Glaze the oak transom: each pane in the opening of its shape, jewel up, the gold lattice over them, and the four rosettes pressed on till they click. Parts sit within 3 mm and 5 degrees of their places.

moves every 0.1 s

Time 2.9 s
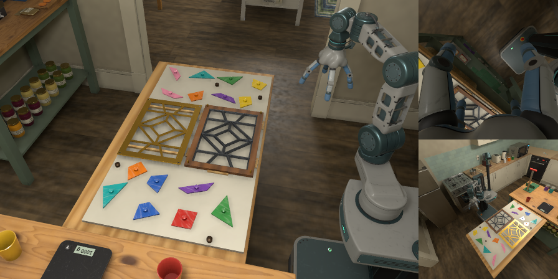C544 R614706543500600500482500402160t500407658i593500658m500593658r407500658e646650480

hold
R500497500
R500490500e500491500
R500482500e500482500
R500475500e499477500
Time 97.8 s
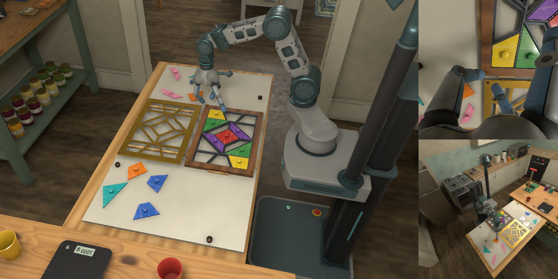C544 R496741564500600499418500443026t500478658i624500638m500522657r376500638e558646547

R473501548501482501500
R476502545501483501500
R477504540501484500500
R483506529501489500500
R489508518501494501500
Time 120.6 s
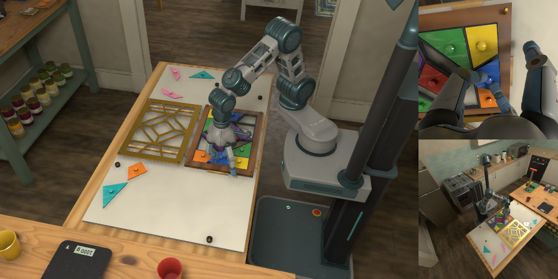C544 R509748484500600500411500455011t500485657i598500655m500515657r403500656e558642517

R500507500
R500506500t500504498m500492496
Rt500501500m500497499
Rt500499500m500501500
Rt500497500m500504500
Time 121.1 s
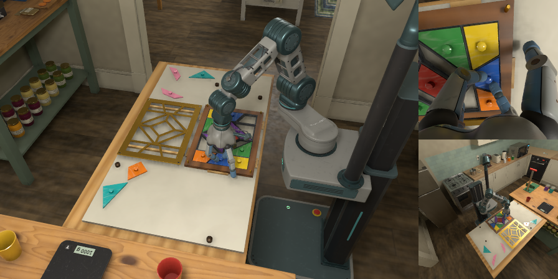C544 R509750484500600500411500455014t500483657i598500655m500516657r403500656e557643517

R500501500t500495500m500505500
hold
Rt500497500m500504500
Rt500498500
R500499500t500498500m500503500
R500492500
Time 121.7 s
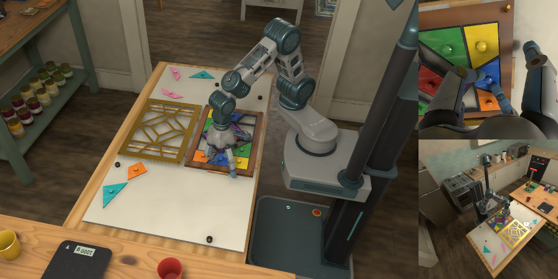C544 R509750484500600500411500455024t500478657i598500655m500522657r403500656e557643517

R497484499500499500500i508500496r492500496
R484479498500497500500i514500492m500500501r485500491
R469480496500494500500i515500491r482500489
R455488493500492500500t500500501i517500489r486500490
R448496492501491500500i514500490r489500492
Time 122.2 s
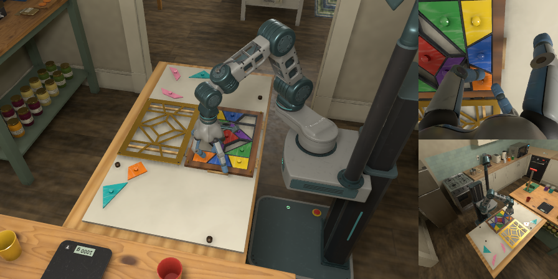C544 R495741482500600500415500447025t500478657i616500645m500522658r385500645e552643516

R444500492501491500500i510500492r491500493e461520484
R444500492500491500500i505500495r494500496
R445500493500491501500r495500496
R444501492500490501500
R444501492500490501500i501500499
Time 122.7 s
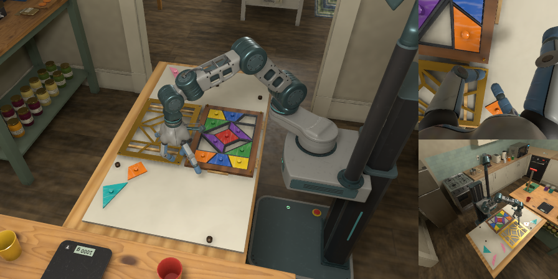C544 R465741478501600500426501433025t500478658i623500638m500522658r376500638e530654507

R444500492500491501500
R444500492500491501500
R444501491500491502500
R447502492500491502500
R453504493500492501500
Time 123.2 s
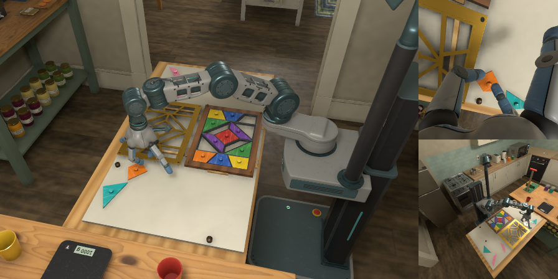C544 R437741474501600500438501421025t500478658i624500638m500522658r376500638e508671496

R466507495500495501500
R479509496
R490505498500499502500
hold
hold
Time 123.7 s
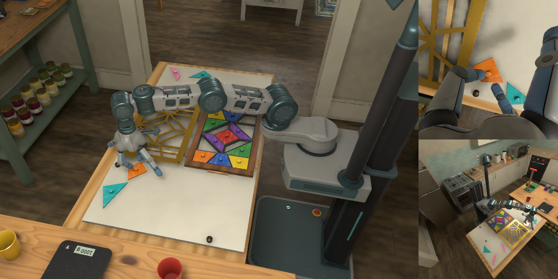C544 R429744473500600500441500419025t500478658i624500638m500522658r376500638e499681490

hold
R499507500
R499514500
R499517500
R500515500
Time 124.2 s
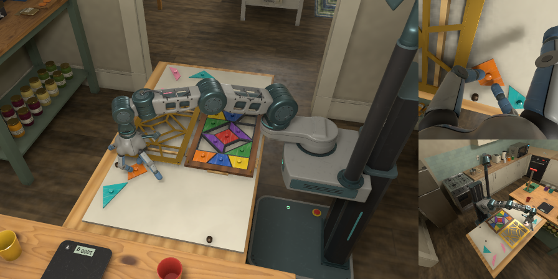C544 R429749473500600500441500419025t500478658i624500638m500522658r376500638e499683490

R501513500
R500510500
R500505500
Rm500501500
Rt500499500
Rt500505500m500495500
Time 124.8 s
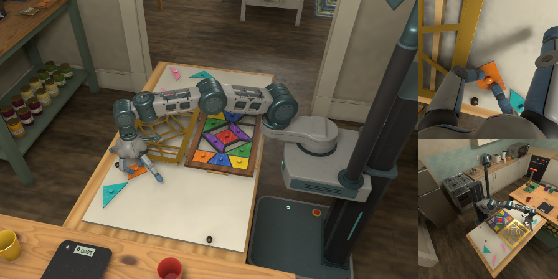C544 R429752473500600500441500419025t500478657i624500638m500522657r376500638e499683490

hold
hold
Rt500505500m500495500
Rt500505500m500495500
Rt500501500m500499500
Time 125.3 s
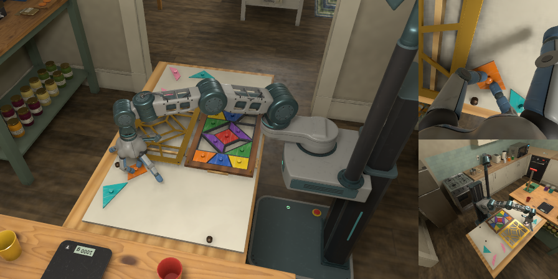C544 R429752473499600500441500419013t500485658i624500638m500517658r376500638e499683490

Rt500502498i498500502m500495497r501500501
Rt500505496i496500504m500490494r504500504
R500503500t500506496i493500506m500489494r507500506
R500495500t500506497i493500505m500490495r507500506
R502486501i493500505r507500506e500499501
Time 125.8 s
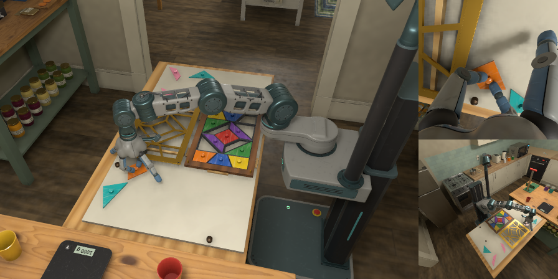C544 R429751473500600500441500419012t500485656i617500644m500515657r382500644e499683490

R509476505500503500500i493500505r507500505e508486509
R520472513500506500500i493500505r507500505
R532477522500508500500i493500505r506500504
R541489527500508499500i493500505r507500505
R546496529500509499500i493500504r507500504
